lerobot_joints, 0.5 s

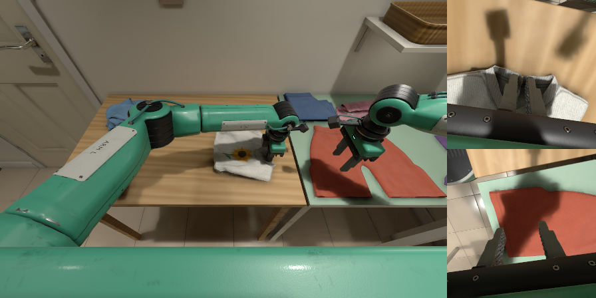R joints 116 74 -125 126 91 -77 -40, 438 -364 135, -1 2 -100, 100 -1 -1, 49. L joints 75 -8 -95 70 -103 83 -11, 538 -183 14, 0 0 -100, -100 1 0, 12. Torso joints 579. Base. Head 0 53. Camera 128 -3 601, 60 0 -80, 0 -100 0
{"right_j1.pos": 115.8, "right_j2.pos": 73.9, "right_j3.pos": -125.0, "right_j4.pos": 126.1, "right_j5.pos": 90.6, "right_j6.pos": -77.3, "right_j7.pos": -39.8, "right_grip.pos": 44, "left_j1.pos": 75.1, "left_j2.pos": -7.8, "left_j3.pos": -94.8, "left_j4.pos": 70.5, "left_j5.pos": -103.5, "left_j6.pos": 82.6, "left_j7.pos": -10.6, "left_grip.pos": 11, "t1.pos": 578.6, "forward.pos": 0.0, "left.pos": 0.0, "turn_left.pos": 0.0, "pan.pos": -0.1, "tilt.pos": 52.8}

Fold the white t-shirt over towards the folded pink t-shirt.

{"right_j1.pos": 115.8, "right_j2.pos": 73.9, "right_j3.pos": -125.0, "right_j4.pos": 126.1, "right_j5.pos": 90.6, "right_j6.pos": -77.3, "right_j7.pos": -39.8, "right_grip.pos": 44, "left_j1.pos": 75.0, "left_j2.pos": -8.0, "left_j3.pos": -95.2, "left_j4.pos": 70.4, "left_j5.pos": -103.9, "left_j6.pos": 82.6, "left_j7.pos": -10.3, "left_grip.pos": 1, "t1.pos": 578.4, "forward.pos": 0.0, "left.pos": 0.2, "turn_left.pos": 0.0, "pan.pos": -0.2, "tilt.pos": 52.8}
